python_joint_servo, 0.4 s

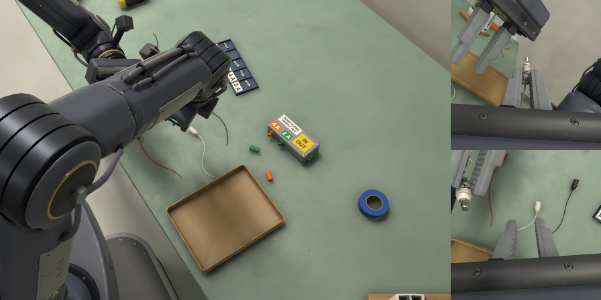R joints -39 34 -15 95 11 55 78, 426 37 1002, -6 33 -94, 85 51 12, 23. L joints 29 30 14 127 67 70 60, 356 62 1040, 7 -100 -2, -82 -7 57, 10. Torso joints 512. Camera 275 -428 1691, 22 45 -87, 86 -50 -4
right.servo_j([-0.685, 0.602, -0.260, 1.664, 0.200, 0.960, 1.365])
right.gripper.move(0.023)
left.servo_j([0.500, 0.519, 0.245, 2.214, 1.165, 1.220, 1.043])
left.gripper.move(0.010)
torso.move(0.512)

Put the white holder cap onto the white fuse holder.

right.servo_j([-0.538, 0.812, -0.190, 1.584, 0.405, 0.887, 1.364])
right.gripper.move(0.026)
left.servo_j([0.500, 0.519, 0.245, 2.214, 1.166, 1.221, 1.042])
left.gripper.move(0.000)
